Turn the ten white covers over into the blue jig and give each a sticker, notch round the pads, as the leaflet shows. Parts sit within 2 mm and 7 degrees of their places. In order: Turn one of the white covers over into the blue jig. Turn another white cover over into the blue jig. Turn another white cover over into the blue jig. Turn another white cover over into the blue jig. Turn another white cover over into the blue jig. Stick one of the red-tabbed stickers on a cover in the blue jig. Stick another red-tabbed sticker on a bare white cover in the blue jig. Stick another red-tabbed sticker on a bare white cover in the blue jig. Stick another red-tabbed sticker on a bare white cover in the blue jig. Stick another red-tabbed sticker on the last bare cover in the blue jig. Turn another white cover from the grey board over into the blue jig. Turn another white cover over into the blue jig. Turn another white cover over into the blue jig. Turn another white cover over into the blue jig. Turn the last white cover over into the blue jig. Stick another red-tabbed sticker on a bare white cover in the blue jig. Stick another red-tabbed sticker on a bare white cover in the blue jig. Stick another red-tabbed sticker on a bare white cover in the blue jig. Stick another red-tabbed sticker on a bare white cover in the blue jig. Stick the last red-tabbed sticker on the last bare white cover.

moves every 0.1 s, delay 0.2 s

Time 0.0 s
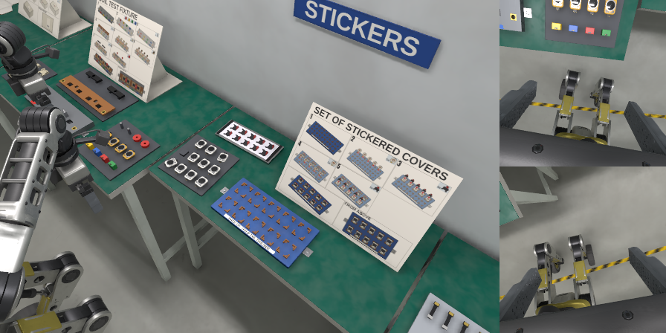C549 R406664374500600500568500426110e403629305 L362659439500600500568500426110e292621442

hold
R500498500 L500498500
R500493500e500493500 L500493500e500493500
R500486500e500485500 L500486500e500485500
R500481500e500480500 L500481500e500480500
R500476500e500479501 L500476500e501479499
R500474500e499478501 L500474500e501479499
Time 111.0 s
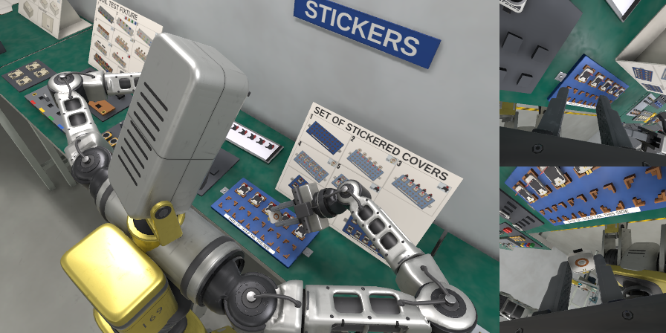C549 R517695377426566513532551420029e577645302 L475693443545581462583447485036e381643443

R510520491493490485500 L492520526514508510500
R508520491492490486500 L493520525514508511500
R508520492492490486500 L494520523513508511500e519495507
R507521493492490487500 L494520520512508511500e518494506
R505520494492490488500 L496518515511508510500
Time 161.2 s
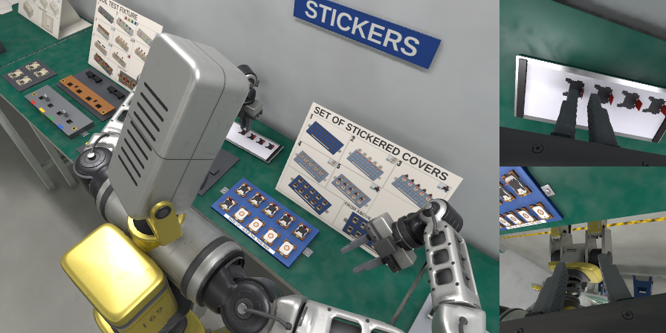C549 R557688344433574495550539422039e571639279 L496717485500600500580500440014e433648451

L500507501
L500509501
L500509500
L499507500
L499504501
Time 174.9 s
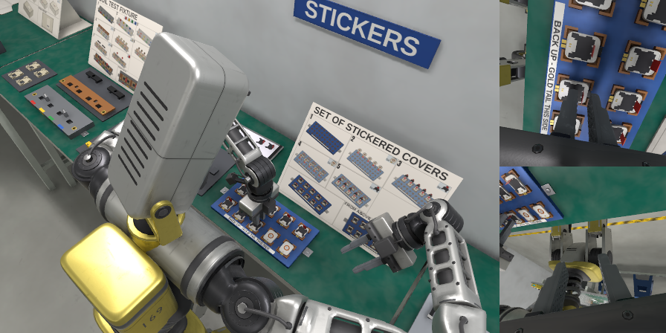C549 R557687344433574495549539422039e571639279 L507717390500600500568500574014e459637439

L502492530500518500500
L503493536500519500500
L503495539500519500500
L503496542500519500500
L503497544501519500500
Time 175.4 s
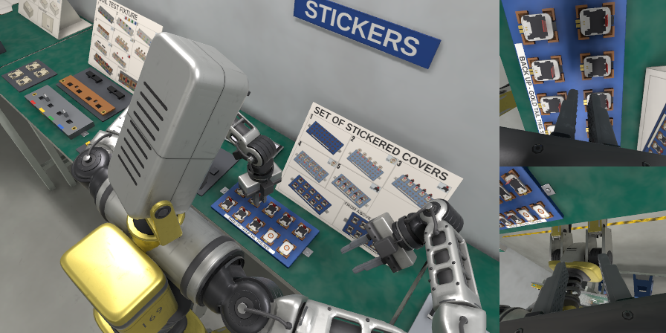C549 R557687344433574495549539422039e571639279 L507712404501600500588500548014e451635444

L503498546501519500500
L503499547500519500500
L503500547500520500500
L503501547501520500500
L504502546501519500500
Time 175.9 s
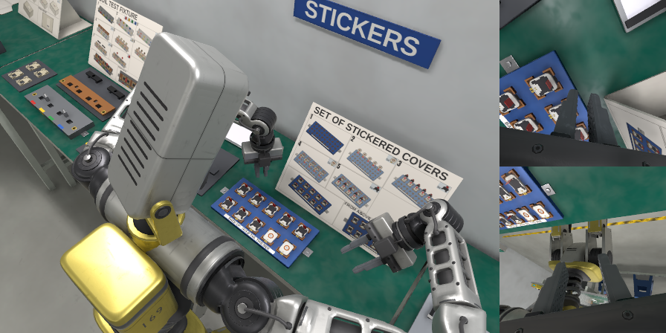C549 R557687344433574495549539422039e571639279 L509710429500600500599500514014e441638448

L504502545501519500500
L503503544501519500500
L503505542500519500500
L503506538500520500500
L502507533501519500500
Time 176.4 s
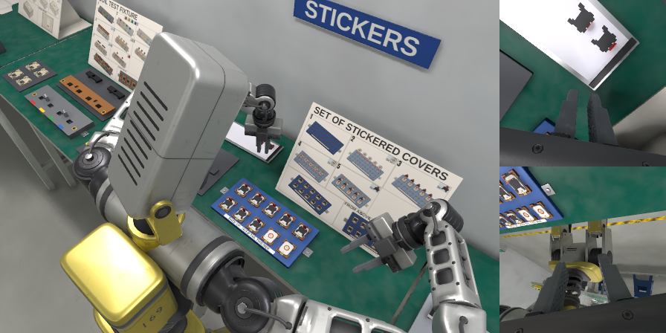C549 R557687344433574495549539422039e571639279 L511711454500600500597500478014e440642449

L502507526501518500500
L502508520501516500500
L501508512501512500500
L501506505500509500500
L500503502
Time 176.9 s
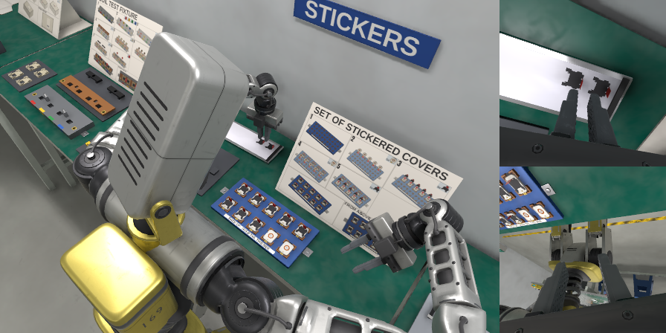C549 R557687344433574495549539422039e571639279 L512715471500600500584500446014e445647447

hold
hold
hold
L500504500
L500508500
L500509500
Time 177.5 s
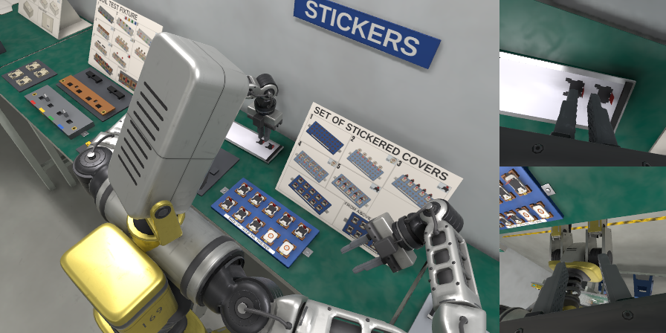C549 R557687344433574495549539422039e571639279 L512717472500600500580500440014e446649447

L500508500
L500507500
L500505500
hold
hold
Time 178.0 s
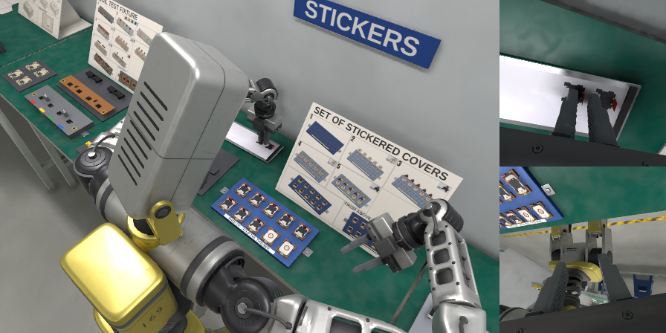C549 R557687344433574495549539422039e571639279 L512721472500600500580500440014e446651447

L500500500500500499486
hold
hold
hold
L500499500500499500500
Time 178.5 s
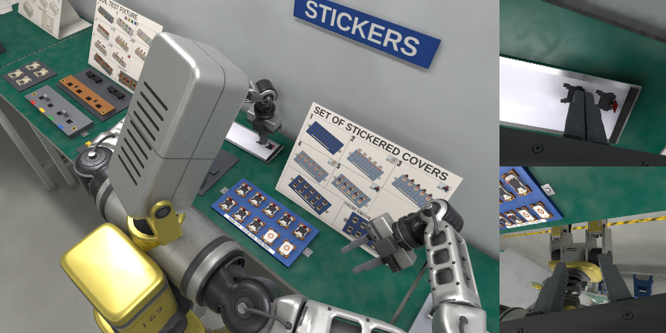C549 R557687344433574495549539422039e571639279 L512722472501600500580499440000e446651447

L500493500500497500500
Re500501500 L500486497500495500500e499489501
L499485490500490500500
L498487482500486500500
L498489473500483500500
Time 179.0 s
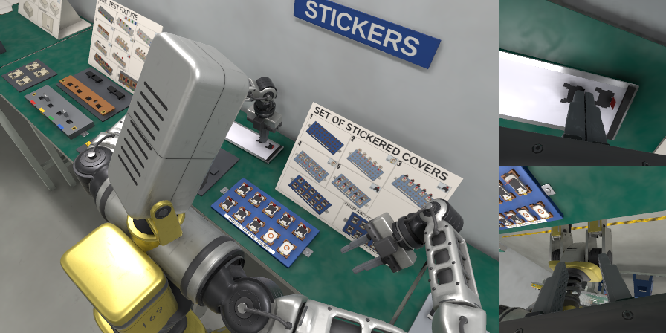C549 R557687345433574495550539422039e571639279 L512719472501600500582500443000e445649447

L498489465500482500500
L498490459500481501500
L499492455499481500500
L500494452499481500500
L500494450499481500500
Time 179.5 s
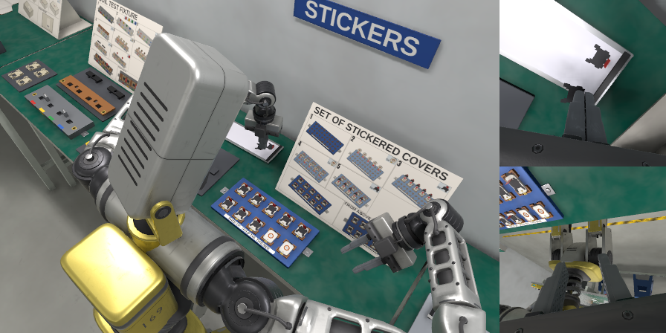C549 R557687344433574495549539422039e571639279 L511712456500600501596500472000e440642449

L501495448499481500500e510488495
L502496448500481500500e515489493
L502498448500481500500e517492492
L503499448499481500500
L504500449499481500500
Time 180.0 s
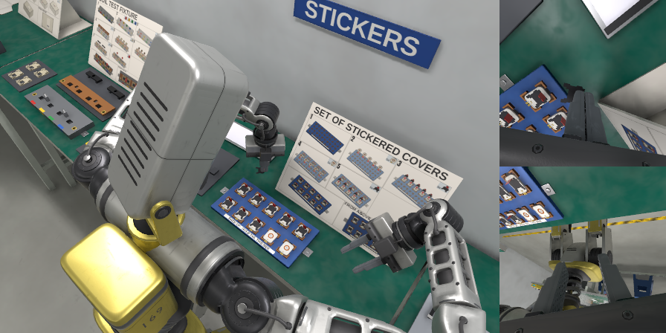C549 R557687344433574495549539422039e571639279 L511709428500600501600500508000e444637447

L505501450499481500500
L505502452499481500500
L505504455500481500500
L506507459500481500500
L506509463499481500500
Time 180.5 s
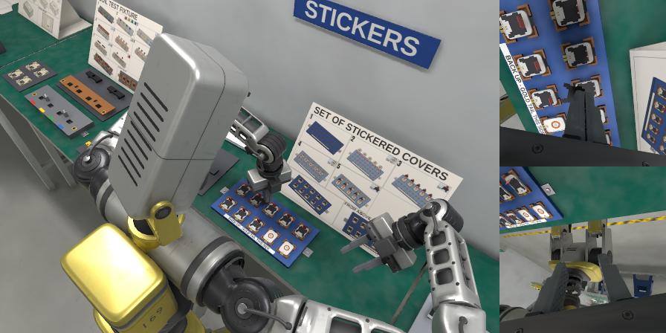C549 R557687344433574495550539422039e571639279 L513710400500600500591500542000e457634440

L505510471499483500500
L504511480500485500500
L502511488500488500500
L501509494500491500500
hold
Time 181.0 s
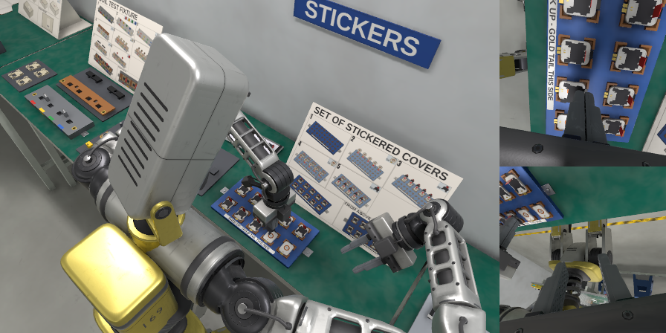C549 R557687344433574495550539422039e571639279 L516715382500600501572500570000e469636431

L500501501500499499500
L500500501
hold
L500501500
L501504501
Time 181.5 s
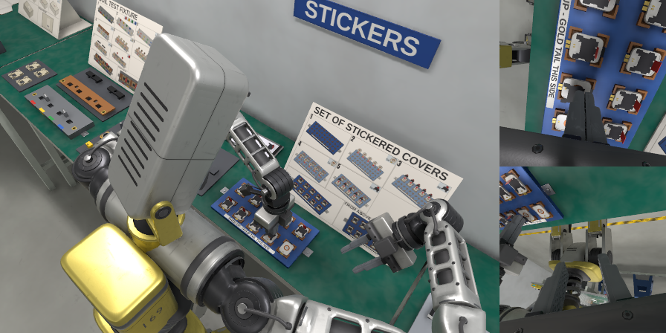C549 R557687345433574495550539422039e571639279 L517717381501600501566499575000e470637430

L501507502
L501507502
L501505501
L500504500
L500504500
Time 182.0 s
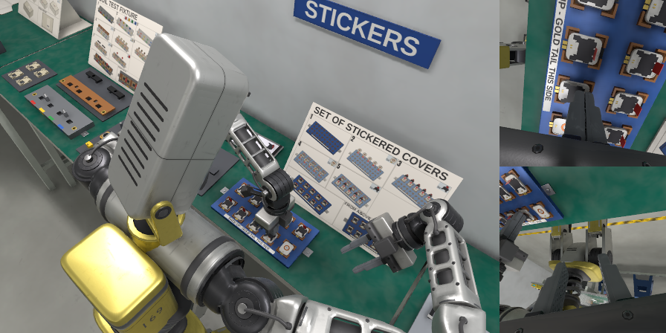C549 R557687344433574495549539422039e571639279 L517719381501600501566499575000e470639430

hold
L500503500500500501514
hold
hold
hold
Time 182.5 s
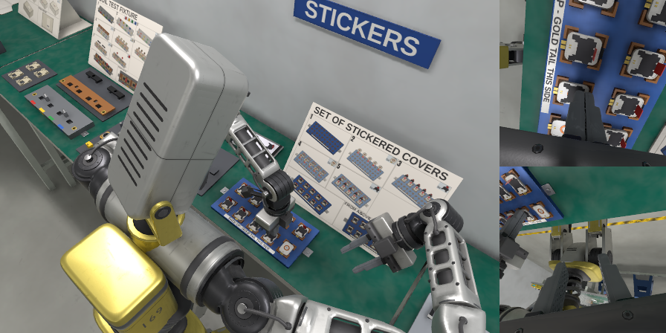C549 R557687344433574495549539422039e571639279 L517720381500600500566500575008e471640430

L500498500
L499491500500502499500
L499484501500504499500
L496484506500509500500e492487505
L492488513500514501500
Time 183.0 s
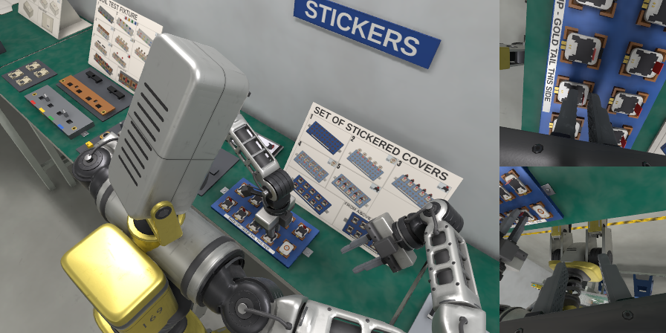C549 R557687344433574495549539422039e571639279 L517718381501600501567499574014e470639430

L488491521500517500500
L487492528500518500500
L487493534500519500500
L487495538500519501500
L489497542500519501500
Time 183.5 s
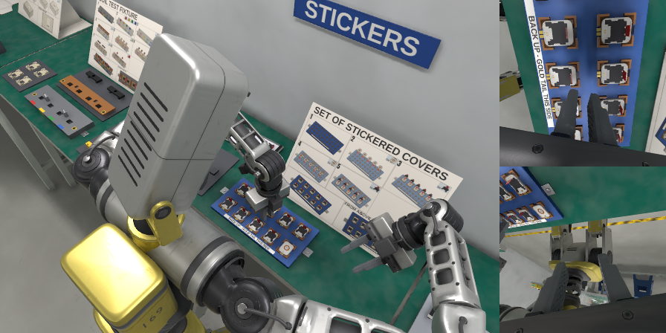C549 R557687344433574495549539422039e571639279 L511712392501600500586499551014e462634436

L492497544500519500500
L495498546500519500500
L498499547500519500500
L501500548501519500500
L504501549501519500500
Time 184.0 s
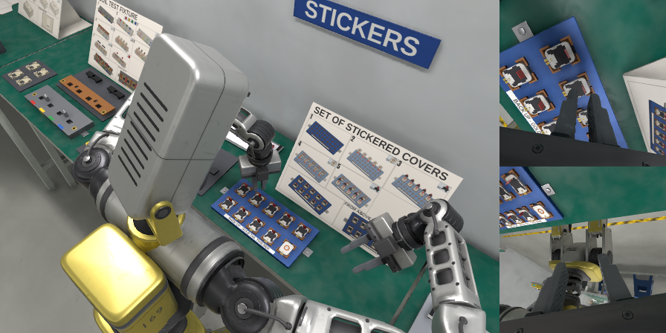C549 R557687344433574495549539422039e571639279 L507710416500600500598500518014e445635446

L507502549500519500500
L510502549500519500500e499505501
L512503548501519500500
L514505545501519500500
L516506542501519500500
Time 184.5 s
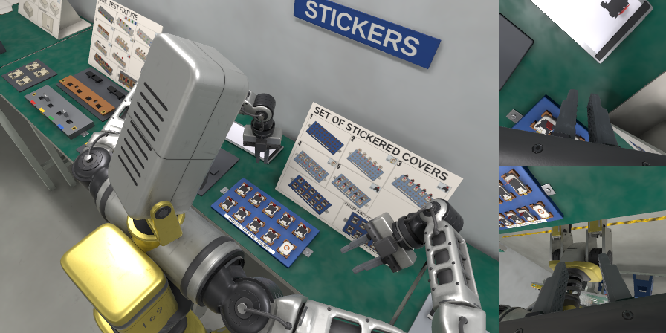C549 R557687345433574495549539422039e571639279 L510711444500600499598500482014e439639449

L517507538501519500500
L516508530501518500500
L513508522501516499500
L508507513501513499500
L505506506501509500500
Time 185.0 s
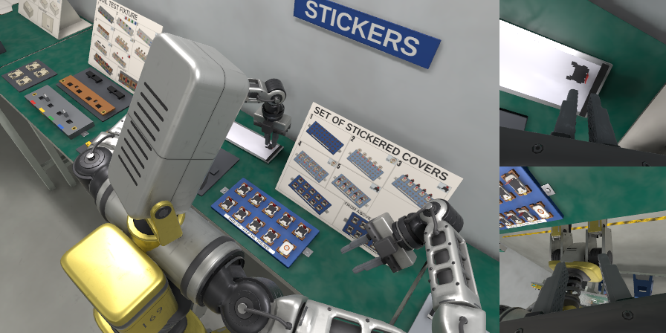C549 R557688344433574495550539422039e571639279 L518715464500600500586500449014e449646446

L503504502500505500500
hold
hold
hold
L500503500
L500507500
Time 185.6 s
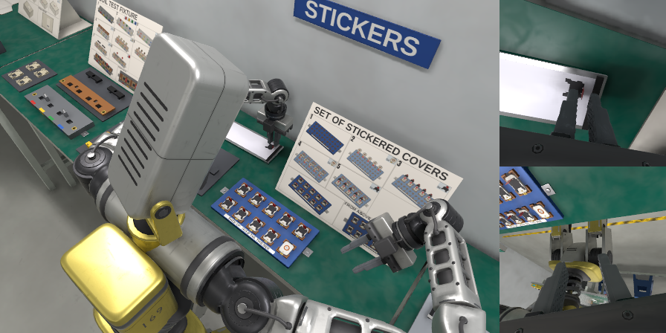C549 R557687344433574495549539422039e571639279 L520717467500600500580500440014e453649444

L500509500
L500509500
L500507500
L500504500
hold
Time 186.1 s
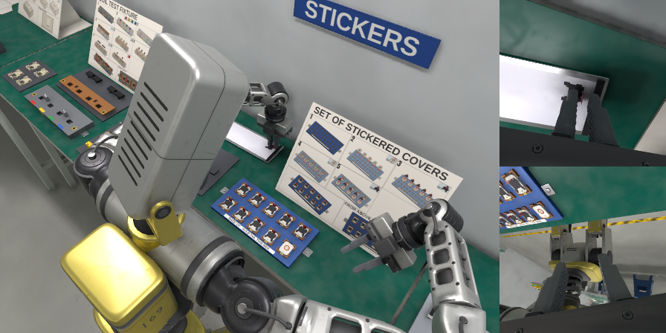C549 R557687344433574495549539422039e571639279 L520721466500600500580500440014e453651444

hold
L500500500501500500486
hold
hold
hold
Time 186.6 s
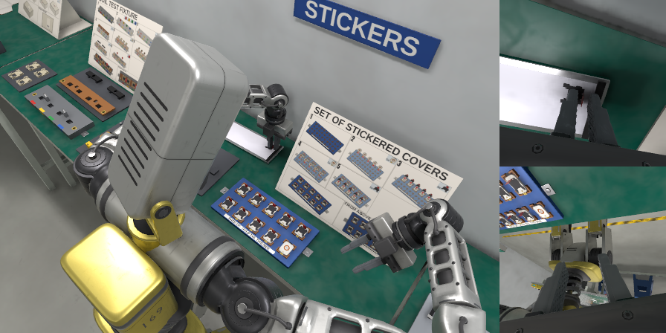C549 R557687344433574495549539422039e571639279 L520722466500600500580500440014e453651444

L500499500500499500500
L500493499500497500500
L498486497500495500500
L494482488500490500500
L489487479499485500500
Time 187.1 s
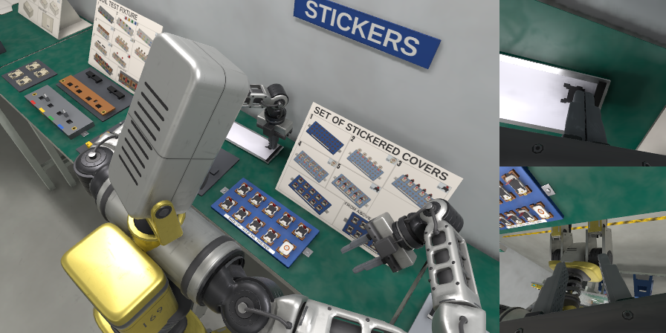C549 R557688345433574495549539422039e571639279 L520720466500600501582500442000e453651444

L486489469499483500500
L484490460500482500500e480483507
L484491454500481501500e484482504
L486492450499481500500
L489494448499481500500
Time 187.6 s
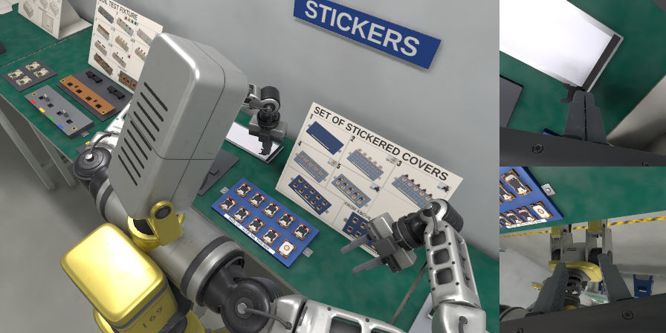C549 R557687344433574495549539422039e571639279 L513713450501600501595500469000e443643448

L492494447499481500500
L496495446499482500500
L500497446499482501500
L504498446499481501500
L507499446500481500500e530491484
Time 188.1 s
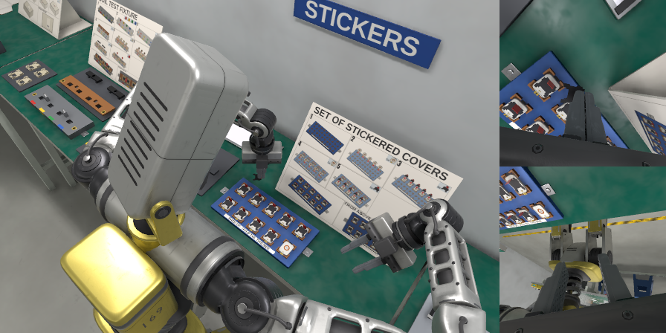C549 R557687344433574495549539422039e571639279 L509709421501600501600499504000e442636447

L510500448500481500500
L513501450499481500500
L517503453499481500500
L519505455499481500500
L521507459500481500500
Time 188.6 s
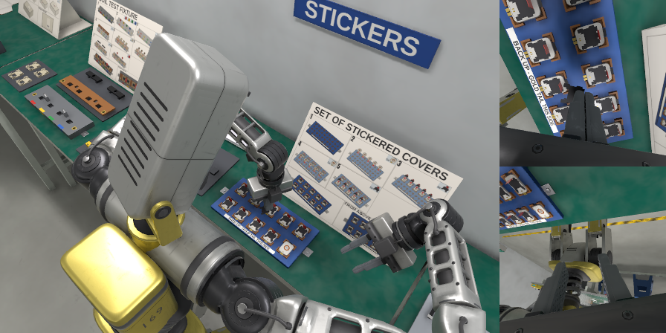C549 R557687344433574495550539422039e571639279 L514709393500600501592500539000e459633438

L522508465500481499500
L519510473500483499500
L515511481500485500500
L510511489499488500500
L505509495499492499500
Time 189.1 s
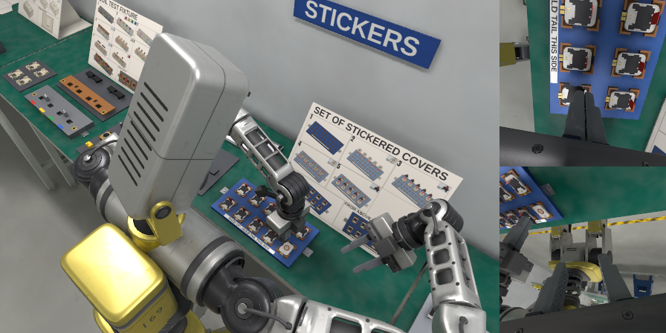C549 R557687344433574495550539422039e571639279 L525714373500600501574500568000e476636423

L502505499500496499500
hold
hold
L500503501500500500500
L501507502500499500500
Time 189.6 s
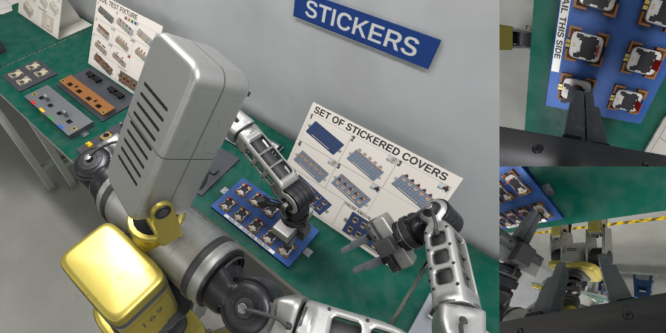C549 R557687344433574495550539422039e571639279 L527717371500600500566500575000e479639419

L501507502
L501505501
L501504500
L500504500
hold
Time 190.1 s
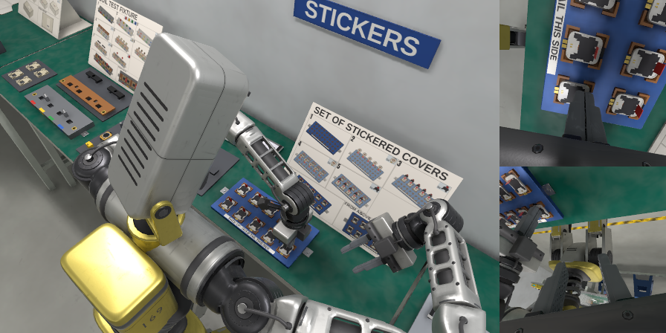C549 R557687344433574495549539422039e571639279 L528720372500600500565500576000e479640419

L500503500500500500514
hold
hold
L500500500
L500498500
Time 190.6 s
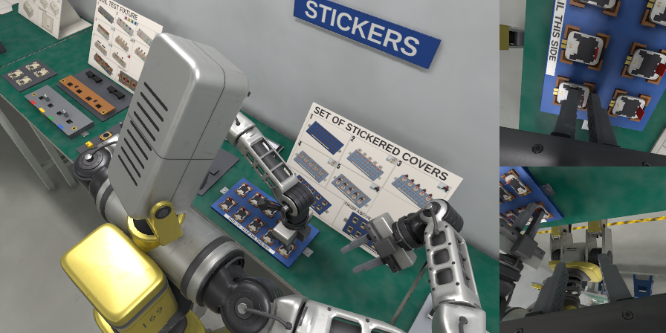C549 R557688344433574495549539422039e571639279 L528721372500600500565500576014e479641419

L500489500
L500479500
L501470500
L501463500500500500540e496478499
L502457500500500500540
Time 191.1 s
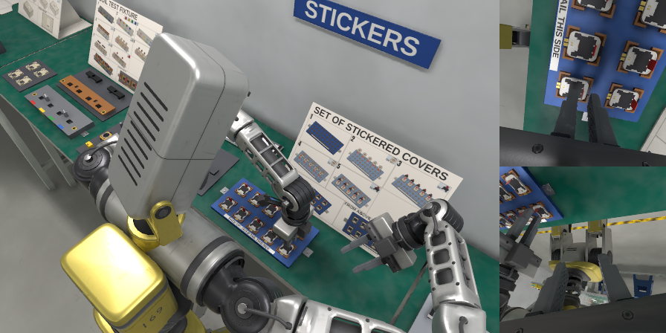C549 R557687344433574495549539422039e571639279 L528714372500600500565500576014e479638420

L503454499500501500540
L503453499500500501540
L503453499500500501540
L503458499500500500523
L503465499
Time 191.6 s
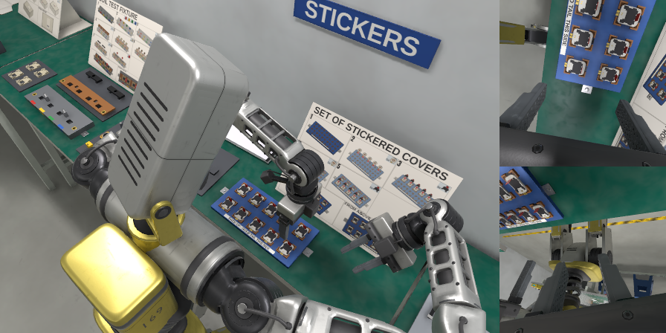C549 R557687344433574495549539422039e571639279 L529690372500600500565500576096e476626419

L503473500
L502480500
L501490500
hold
L500500500
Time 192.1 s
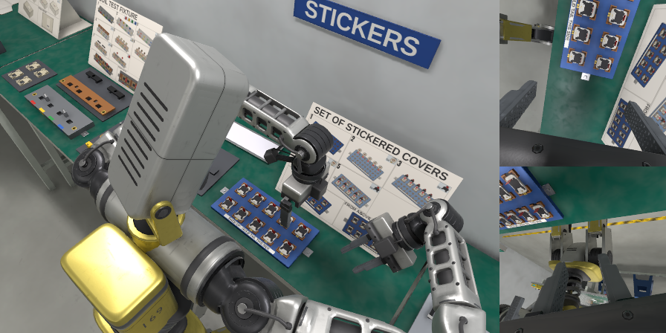C549 R557687344433574495549539422039e571639279 L530674371500600500565500576110e474619417

hold
hold
hold
hold
hold
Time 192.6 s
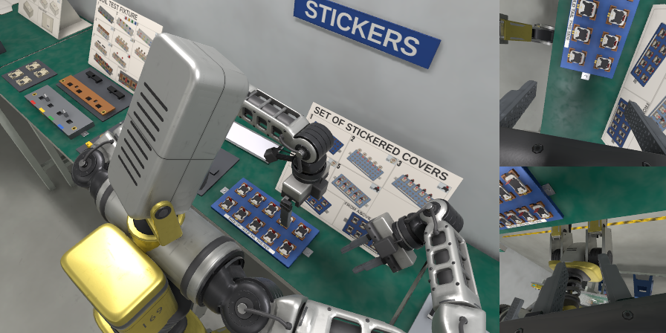C549 R557687344433574495549539422039e571639279 L530673371500600500565500576110e474619416

hold
hold
hold
hold
hold
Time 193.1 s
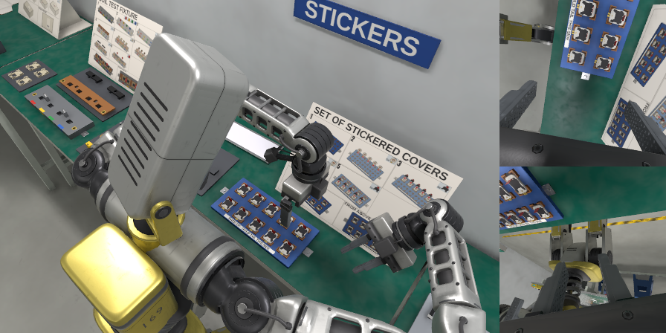C549 R557687344433574495549539422039e571639279 L530673371500600500565500576110e474619416

done
